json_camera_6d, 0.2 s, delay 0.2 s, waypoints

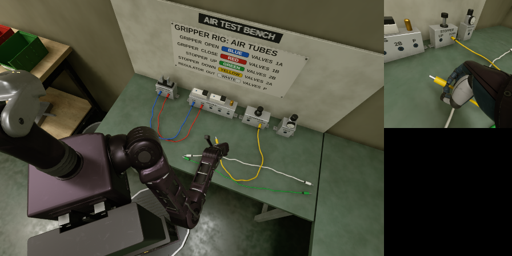R 133 89 1077, -23 -2 97, 96 -14 22, 0, tips 15 29 90, 16 45 91, 5 36 55, -8 33 50, -18 33 45. Base. Camera 1046, 1 -46 -89
{"arm": {"position": [0.133, 0.089, 1.077], "rotation": [-0.132, -0.990, -0.055, 0.964, -0.141, 0.224], "gripper": 0.000, "thumb": [0.015, 0.029, 0.090], "index": [0.016, 0.045, 0.091], "middle": [0.005, 0.036, 0.055], "ring": [-0.008, 0.033, 0.050], "little": [-0.018, 0.033, 0.045]}, "base": [0.000, 0.000, 0.000]}

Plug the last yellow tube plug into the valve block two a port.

{"arm": {"position": [0.098, 0.023, 1.105], "rotation": [0.147, -0.983, -0.113, 0.947, 0.107, 0.303], "gripper": 0.000, "thumb": [0.016, 0.039, 0.085], "index": [0.018, 0.037, 0.086], "middle": [0.005, 0.037, 0.053], "ring": [-0.008, 0.033, 0.049], "little": [-0.018, 0.034, 0.043]}, "base": [0.000, 0.000, 0.000]}
